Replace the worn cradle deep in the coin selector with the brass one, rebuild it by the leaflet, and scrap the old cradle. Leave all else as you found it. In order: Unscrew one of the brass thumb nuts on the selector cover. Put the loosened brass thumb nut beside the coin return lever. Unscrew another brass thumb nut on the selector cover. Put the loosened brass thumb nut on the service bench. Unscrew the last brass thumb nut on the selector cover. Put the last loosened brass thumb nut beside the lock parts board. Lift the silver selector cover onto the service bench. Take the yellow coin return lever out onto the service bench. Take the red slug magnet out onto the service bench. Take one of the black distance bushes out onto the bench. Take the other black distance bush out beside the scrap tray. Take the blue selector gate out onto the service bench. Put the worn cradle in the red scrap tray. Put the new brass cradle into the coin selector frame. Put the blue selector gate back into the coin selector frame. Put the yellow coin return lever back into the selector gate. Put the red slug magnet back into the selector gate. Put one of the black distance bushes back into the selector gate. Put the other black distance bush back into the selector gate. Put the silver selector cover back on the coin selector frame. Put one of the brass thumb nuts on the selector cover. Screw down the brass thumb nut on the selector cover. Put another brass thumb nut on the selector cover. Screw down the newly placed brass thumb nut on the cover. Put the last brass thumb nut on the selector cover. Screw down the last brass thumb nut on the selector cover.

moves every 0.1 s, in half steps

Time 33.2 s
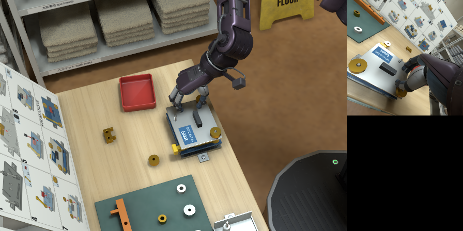C554 R502756445499600500402499480031t520521604i520565605m505565605r492534555l482533550e534693515

R503502530t492486501
R494502530t488485501
R486502525t487485500
R480502522t482486500
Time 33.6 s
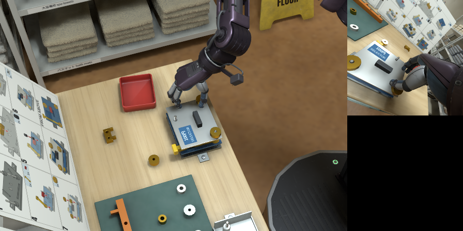C554 R501756448499600500402499480039t530513604i520565605m505565605r492534555l482533550e536694518

R478504515500498500500t478488500
R480504507t475491500
R486504498t472494500
R492504490t470496499
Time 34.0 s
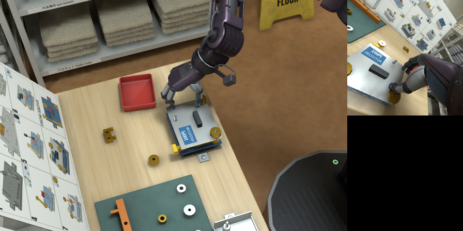C554 R497756447499600499402499481043t523510604i520565605m505565605r492534555l482533550e535694517

R504504487t471498498
R515502487t476497496e495492485
R523500486
R528498490t495495499
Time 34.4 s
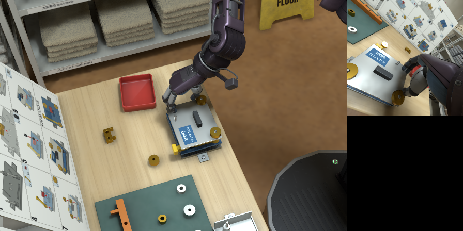C554 R499757444499600500402499480036t494516601i520565605m505565605r492534555l482533550e534693514

R527500500t501494501
R527498509t506490503
R526500516t510486504
R521500519t513483504
